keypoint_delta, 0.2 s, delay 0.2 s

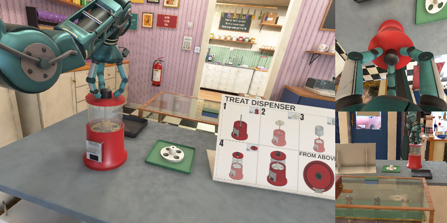R -177 164 554, 0 100 0, 57 0 -82, 46, tips 0 -31 153, 27 16 152, -27 16 153. Base. Camera 410, 4 35 94, 99 -12 0

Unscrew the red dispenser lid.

R499499499538500500464501505t500508500i494497500m507496500 B500500500
